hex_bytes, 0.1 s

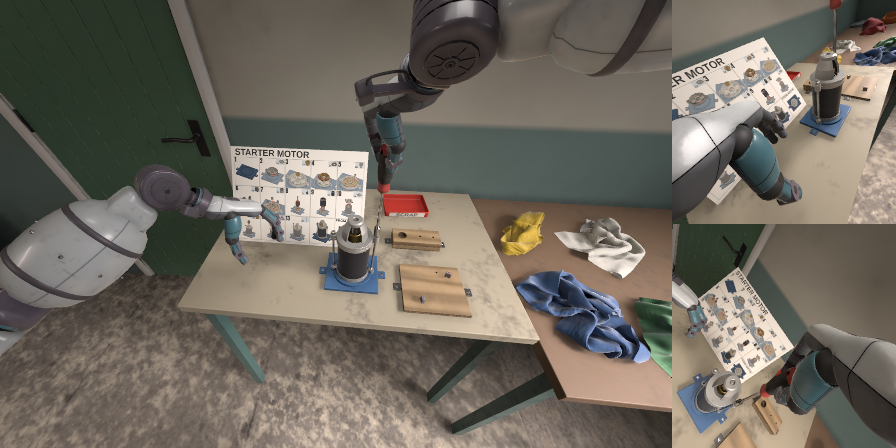R 98 241 439, 17 98 9, -31 -3 95, 11, tips 21 37 152, 23 82 154, 9 55 79. L -197 483 433, 23 95 -20, -66 0 -76, 84, tips 22 -6 153, 34 -110 155, 9 -110 154. Base. Camera 610, 0 68 73, 100 0 0

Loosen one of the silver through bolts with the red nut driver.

8087FF7FF7B180E664FF48008008008008008008008008008008008008008008004A2800800800800800800800800800800800800
